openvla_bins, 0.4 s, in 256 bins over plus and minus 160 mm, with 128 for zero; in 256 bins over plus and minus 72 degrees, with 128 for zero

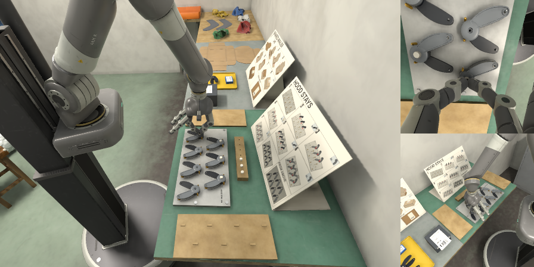R -3 -19 938, 2 73 68, -100 -2 5, 0, tips 0 -11 176, 30 123 159, 0 9 178, -30 124 157. Base. Camera 1485, -6 -73 -68

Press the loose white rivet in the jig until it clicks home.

129 133 133 128 128 128 0 128 130 127 128 123 132 128 126 128 128 120 134 128 128 128
